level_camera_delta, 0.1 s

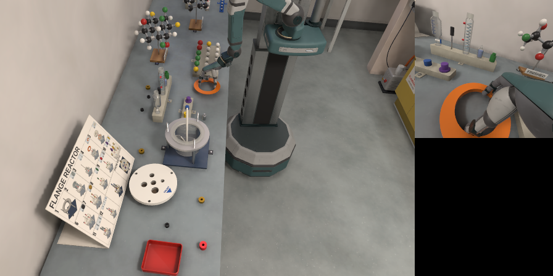R 57 1144 1426, -13 90 -42, -97 -3 24, 49, tips 16 0 125, 16 85 128, 6 44 74. Base. Camera 1173, 4 74 67, 100 -5 0

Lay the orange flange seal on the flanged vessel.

R496470477500494500538t500478493i499533491m500500500
